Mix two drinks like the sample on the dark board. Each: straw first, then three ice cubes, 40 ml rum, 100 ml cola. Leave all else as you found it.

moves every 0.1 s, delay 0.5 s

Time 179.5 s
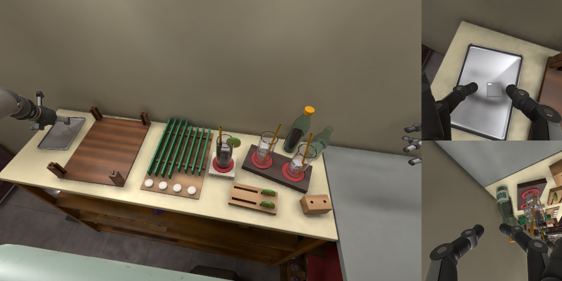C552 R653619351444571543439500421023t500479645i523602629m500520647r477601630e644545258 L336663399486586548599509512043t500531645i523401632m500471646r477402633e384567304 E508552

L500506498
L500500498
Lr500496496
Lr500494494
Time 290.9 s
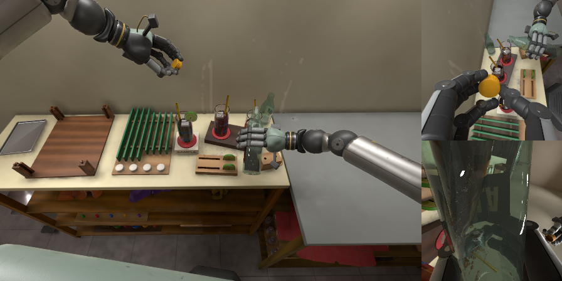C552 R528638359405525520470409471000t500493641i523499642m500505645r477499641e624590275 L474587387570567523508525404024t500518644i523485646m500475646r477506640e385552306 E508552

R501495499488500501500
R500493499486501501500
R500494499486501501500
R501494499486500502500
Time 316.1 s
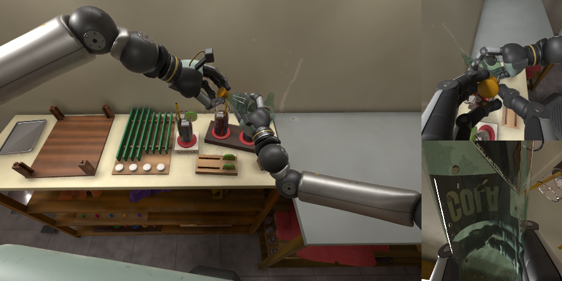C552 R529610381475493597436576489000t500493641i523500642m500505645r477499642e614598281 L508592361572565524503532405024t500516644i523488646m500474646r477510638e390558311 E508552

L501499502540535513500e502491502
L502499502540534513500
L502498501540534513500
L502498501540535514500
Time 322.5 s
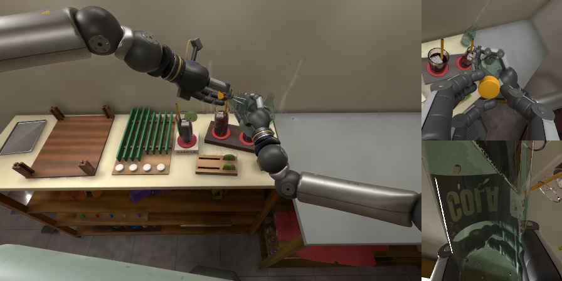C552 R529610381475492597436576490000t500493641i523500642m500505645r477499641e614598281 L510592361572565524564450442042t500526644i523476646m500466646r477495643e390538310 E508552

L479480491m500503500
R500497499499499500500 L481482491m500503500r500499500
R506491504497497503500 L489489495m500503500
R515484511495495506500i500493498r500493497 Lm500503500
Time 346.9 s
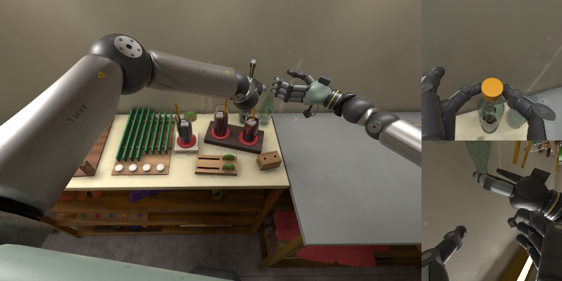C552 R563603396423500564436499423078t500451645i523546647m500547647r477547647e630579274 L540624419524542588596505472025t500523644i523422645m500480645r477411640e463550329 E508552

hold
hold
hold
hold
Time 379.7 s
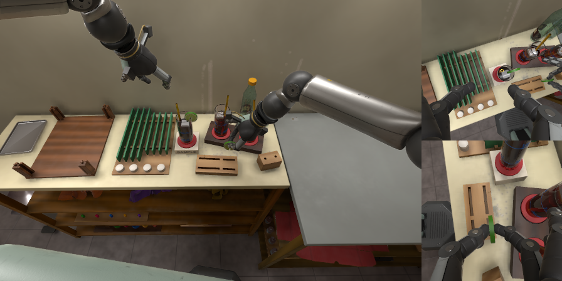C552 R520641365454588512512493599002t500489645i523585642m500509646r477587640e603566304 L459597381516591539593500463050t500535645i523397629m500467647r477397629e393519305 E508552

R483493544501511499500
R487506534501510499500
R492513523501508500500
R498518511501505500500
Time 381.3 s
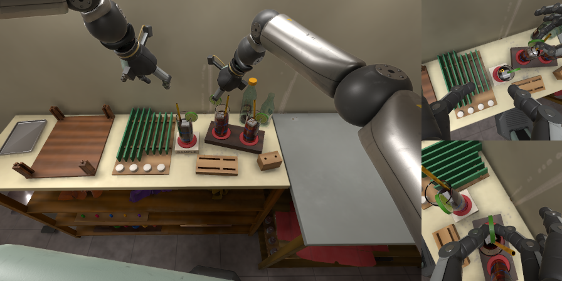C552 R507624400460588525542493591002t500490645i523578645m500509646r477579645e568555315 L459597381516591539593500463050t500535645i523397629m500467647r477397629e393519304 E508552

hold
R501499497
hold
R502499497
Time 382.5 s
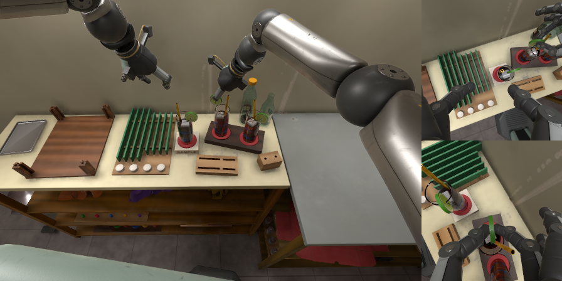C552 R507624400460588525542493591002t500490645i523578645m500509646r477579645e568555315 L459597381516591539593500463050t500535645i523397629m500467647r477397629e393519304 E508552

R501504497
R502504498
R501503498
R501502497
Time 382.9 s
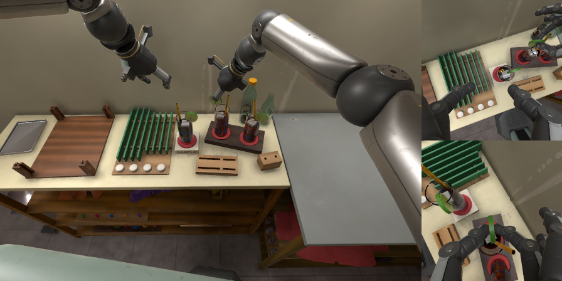C552 R507624399460588525542494591002t500490645i523578645m500509646r477579645e569556315 L459597381516591539593500463050t500535645i523397629m500467647r477397629e393519304 E508552

R501502497
hold
hold
L501499499
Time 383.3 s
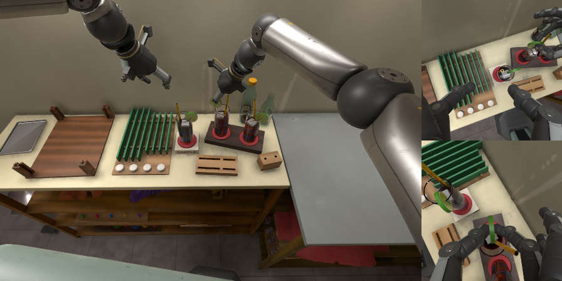C552 R507626399460588525542493591002t500490645i523578645m500509646r477579645e569557315 L459597381516591539593500463050t500535645i523397629m500467647r477397629e393519304 E508552

hold
hold
hold
R501498497
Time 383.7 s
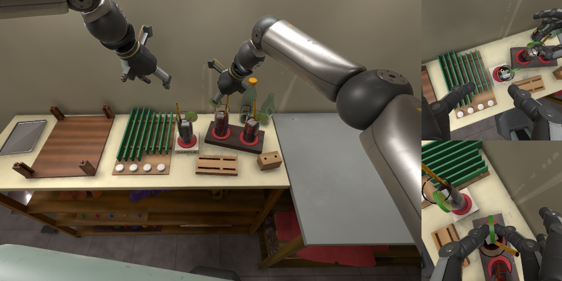C552 R507627399460588525542493591002t500490645i523578645m500509646r477579645e569557315 L459597381516590539593500463050t500535645i523397629m500467647r477397629e393519304 E508552

R501496497e496495502
R502496498
R502497498
hold
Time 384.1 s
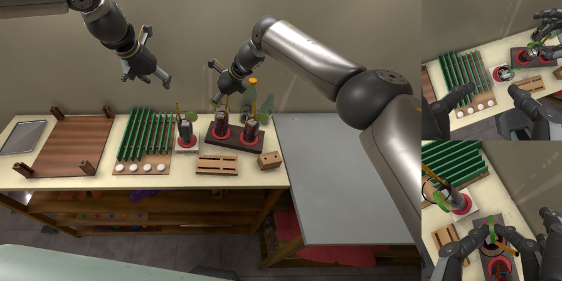C552 R507627399460588525542493591002t500490645i523578645m500509646r477579645e569557315 L459597381516591539593500463050t500535645i523397629m500467647r477397629e393519304 E508552

hold
hold
hold
hold
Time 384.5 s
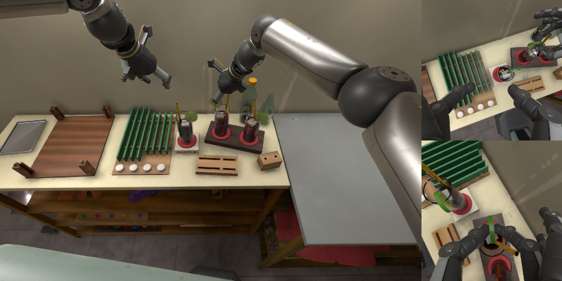C552 R507626399460588525542494591002t500490645i523578645m500509646r477579645e570556315 L459597381516591539593500463050t500535645i523397629m500467647r477397629e393519304 E508552

R501498497
R501498497501500500500
hold
R501501497
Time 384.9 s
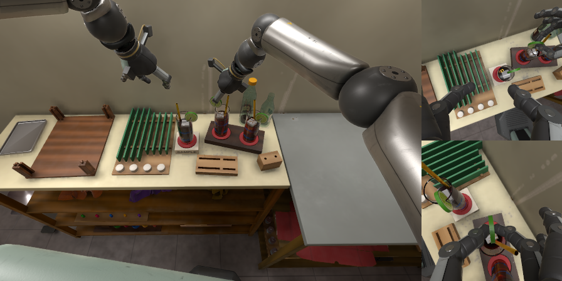C552 R507626399460588525542493591002t500490645i523578645m500509646r477579645e570556315 L459597381516591539593500463050t500535645i523397629m500467647r477397629e393519304 E508552

R501502498
R501503498
R500502498
R501501498
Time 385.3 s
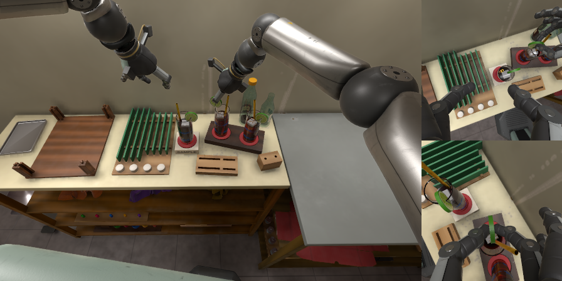C552 R507626399460588525541493591002t500490645i523578645m500509646r477579645e571556315 L459597381516591539593500463050t500535645i523397629m500467647r477397629e393519304 E508552

hold
hold
R501499497
hold
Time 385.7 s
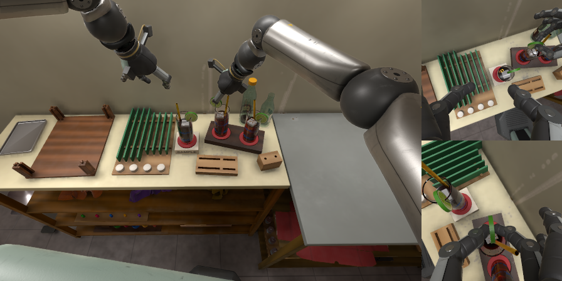C552 R507627399460588525541493591002t500490645i523578645m500509646r477579645e570557315 L459597381516591539593500463050t500535645i523397629m500467647r477397629e393519304 E508552

hold
hold
R501504498
R501508498
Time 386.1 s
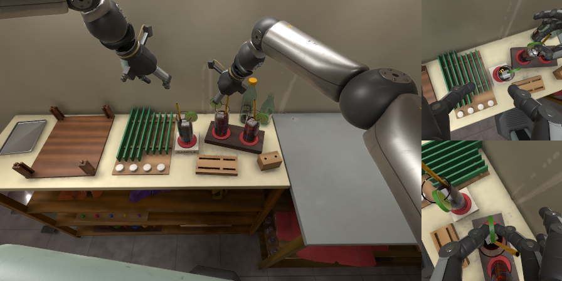C552 R507627399460588525541493591002t500490645i523578645m500509646r477579645e571557315 L459597381516591539593500463050t500535645i523397629m500467647r477397629e393519304 E508552

R501510497
R501509497
R501509497
R501508497
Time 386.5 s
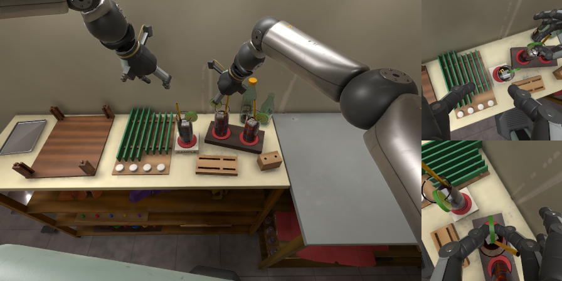C552 R507627399460588525542493591002t500490645i523578645m500509646r477579645e570557315 L459597381516591539593500463050t500535645i523397629m500467647r477397629e393519304 E508552

R501506497
R501502497
hold
hold
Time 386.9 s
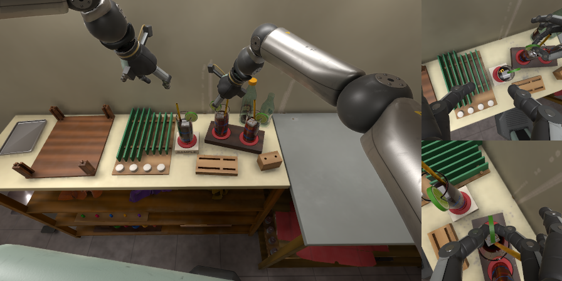C552 R507632399460588525542493591002t500490645i523578645m500509646r477579645e570560315 L459597381516591539593500463050t500535645i523397629m500467647r477397629e393519304 E508552

hold
R501499498t500509496i500499500m500486494
R501498498t500504498m500493497
R501498498t500499500i500501500m500500501
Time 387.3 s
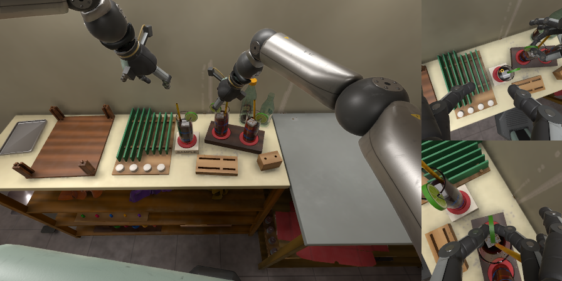C552 R507634399460588526542493591002t500490645i523578645m500509646r477579645e570561315 L459597381516590539593500463050t500535645i523397629m500467647r477397629e393519305 E508552

Ri500501500m500501500
Rt500499500
Rt500499500m500501499
Rt500498500m500502500
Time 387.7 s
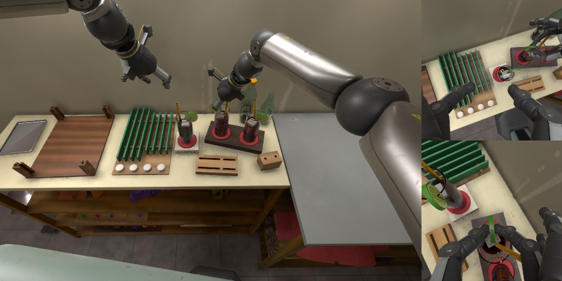C552 R507633399460588526542493591002t500490645i523578645m500509646r477579645e570561315 L459597381516591539593500463050t500535645i523397629m500467647r477397629e393519304 E508552

Rt500494500i500504498m500506500r500504498
Rt500493500i500513493m500506500r500513492
Rt500495500i500516491r500517489
Rt500497500i500516490r500516489
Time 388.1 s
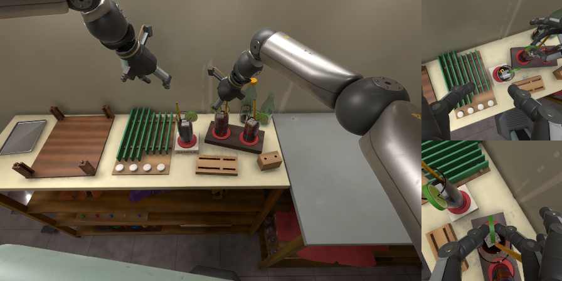C552 R507633399460588525542493591006t500488645i523579645m500511647r477579645e570560315 L459597381516591539593500463050t500535645i523397629m500467647r477397629e393519304 E508552

Ri500513491r500512491
Ri500509493r500508494
Rr500505496
Ri500503497
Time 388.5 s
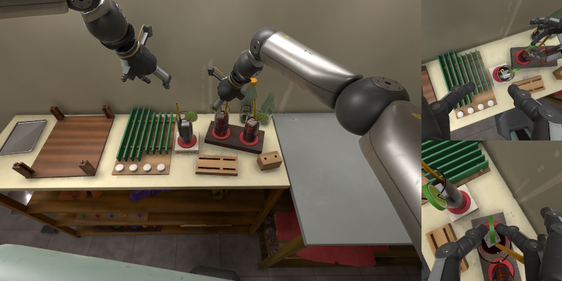C552 R507633399460588525542493591015t500483645i523585641m500516647r477586641e570560314 L459597381516591539593500463050t500535645i523397629m500467647r477397629e393519304 E508552

Rr500501499
hold
Ri500503497
hold
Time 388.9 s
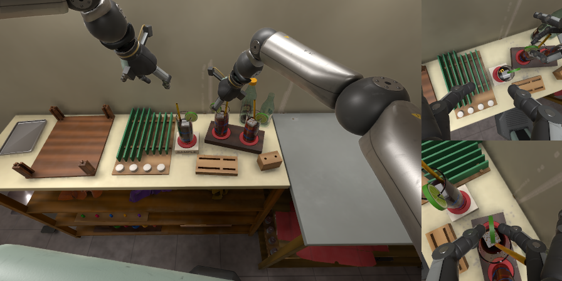C552 R507633399460588525542493591018t500481645i523601631m500517647r477601631e570560314 L459597381516591539593500463050t500535645i523397629m500467647r477397629e393519304 E508552

hold
hold
hold
hold
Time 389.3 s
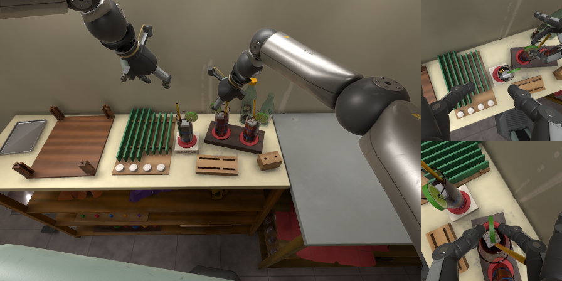C552 R507633399460588525542493591018t500481645i523599632m500517647r477602629e570560314 L459597381516591539593500463050t500535645i523397629m500467647r477397629e393519304 E508552

hold
hold
hold
hold
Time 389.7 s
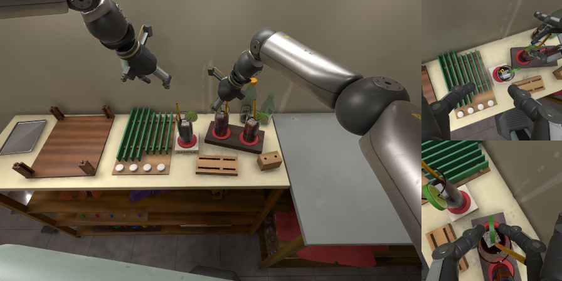C552 R507633399460588525542493591018t500481645i523600631m500517647r477602629e570560314 L459597381516591539593500463050t500535645i523397629m500467647r477397629e393519304 E508552

hold
hold
hold
hold
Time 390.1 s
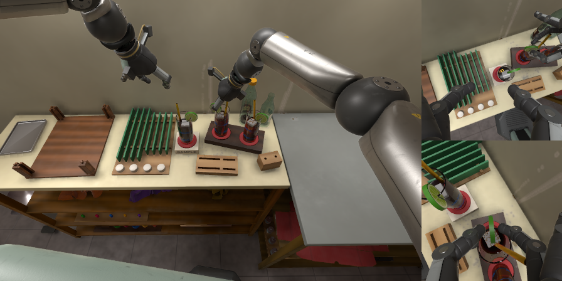C552 R507633399460588525542493591018t500481645i523600631m500517647r477602629e570560314 L459597381516591539593500463050t500535645i523397629m500467647r477397629e393519304 E508552

hold
hold
hold
hold
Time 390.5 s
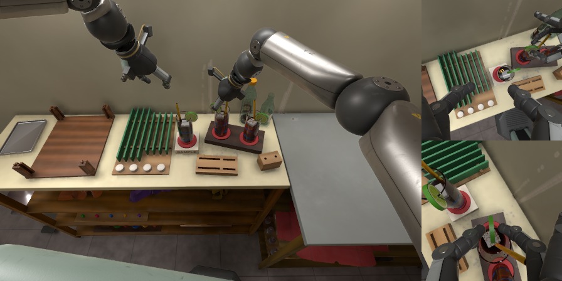C552 R507633399460588525542493591018t500481645i523600631m500517647r477602629e570560314 L459597381516591539593500463050t500535645i523397629m500467647r477397629e393519304 E508552

R501487497
R501476497
R505471495
R511474491
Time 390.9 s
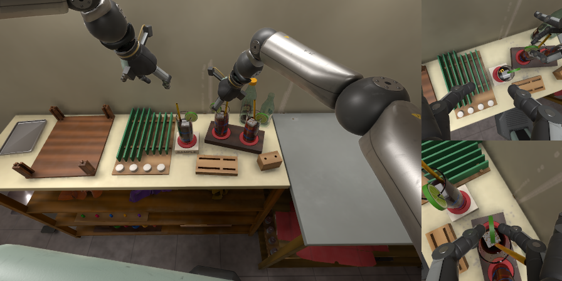C552 R507633399460588525542493591018t500481645i523600631m500517647r477602629e570560314 L459597381516591539593500463050t500535645i523397629m500467647r477397629e393519304 E508552

R525477484e532489495
R537481476
R549484470499500501500
R554489466
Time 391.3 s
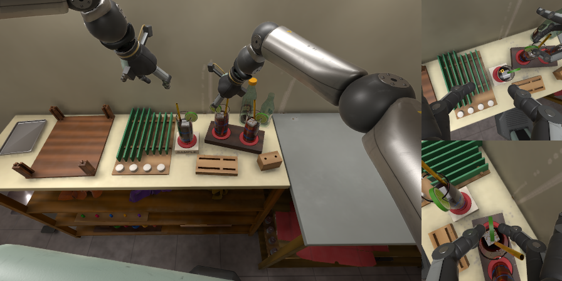C552 R507626398460588526542493591018t500481645i523600631m500517647r477602629e573557314 L459597381516591539593500463050t500535645i523397629m500467647r477397629e393519304 E508552

R556492464
R556492463e553500469
R556493464e548499467
R556493465e544498465
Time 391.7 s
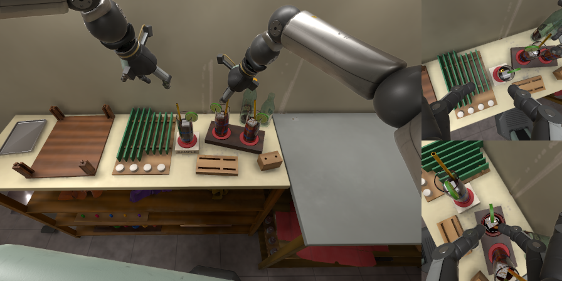C552 R519617391460588526542492591018t500481645i523600631m500517647r477602629e593554310 L460597381516591539593500463050t500535645i523397629m500467647r477397629e393519304 E508552

R554494466
R551493468
R539493474
R527494482
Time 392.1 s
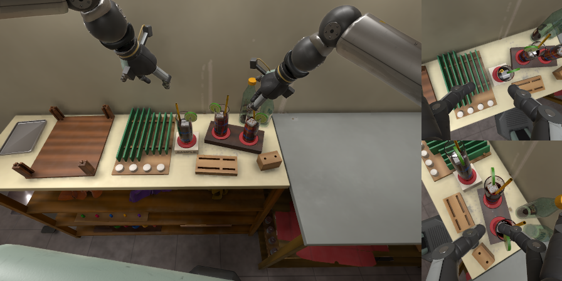C552 R543614376460588526542492590019t500481645i523600631m500517647r477602629e617555296 L459597381516591539593500463050t500535645i523397629m500467647r477397629e392519304 E508552

R513497491
R503498497
hold
hold
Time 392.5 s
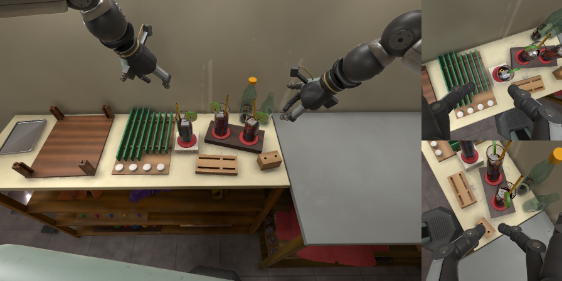C552 R565611363460588526542492590019t500481645i523600631m500517647r477602629e632554280 L459596381516591539593500463050t500535645i523397629m500467647r477397629e392519305 E508552

hold
hold
R499499499
hold
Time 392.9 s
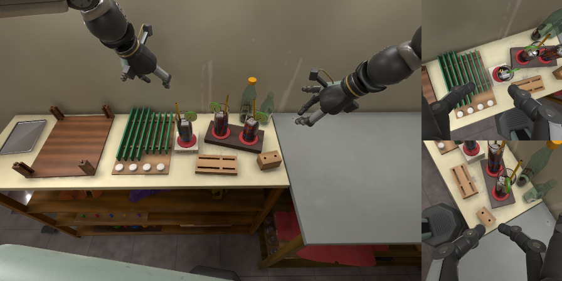C552 R571610360460588526542493591019t500481645i523600631m500517647r477602629e634554277 L459596381516591539593500463050t500535645i523397629m500467647r477397629e393519305 E508552

hold
hold
hold
hold
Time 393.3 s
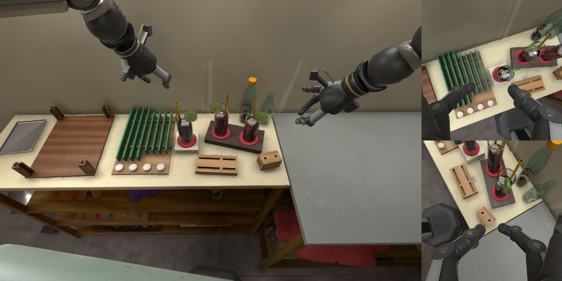C552 R571610360460588525542493591019t500481645i523600631m500517647r477602629e634554278 L459596381516591539593500463050t500535645i523397629m500467647r477397629e392519305 E508552

hold
hold
hold
hold
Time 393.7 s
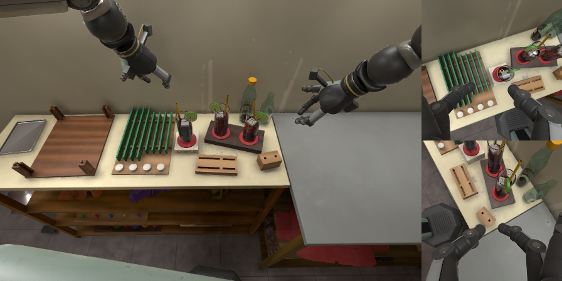C552 R571610360460588525542493591019t500481645i523600631m500517647r477602629e634554278 L459597381516591539593500463050t500535645i523397629m500467647r477397629e393519304 E508552

hold
hold
hold
hold
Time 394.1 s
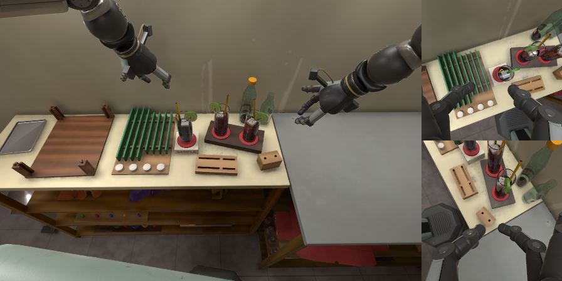C552 R570610360460588525542493591019t500481645i523600631m500517647r477602629e634554278 L459596381516591539593500463050t500535645i523397629m500467647r477397629e392519305 E508552

hold
hold
hold
hold
